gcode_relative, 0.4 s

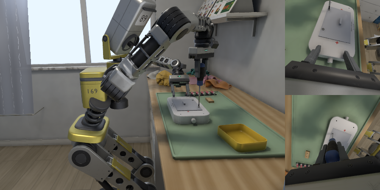R 412 -60 210, 0 0 -100, -85 -53 0, 29. L 367 142 63, 0 -75 -66, -100 0 0, 70. Base. Camera 136 -999 383, 1 96 -27, 100 -2 -2

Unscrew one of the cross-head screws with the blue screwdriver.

T1 G91 G1 X0.8 Y0.6 Z0.1 A0.0 B0.2 C49.9 S0.3
